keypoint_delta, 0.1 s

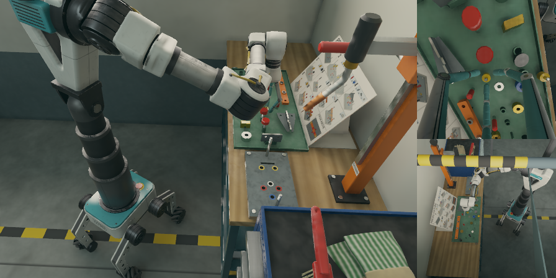R 265 770 926, 3 100 -6, -61 7 79, 36, tips 0 -25 200, 21 12 199, -21 12 199. Base. Camera 1583, 1 72 69, 100 -2 0

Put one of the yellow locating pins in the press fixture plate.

R500502500503501496498501503t500500500i499499500m501499500 B500500500
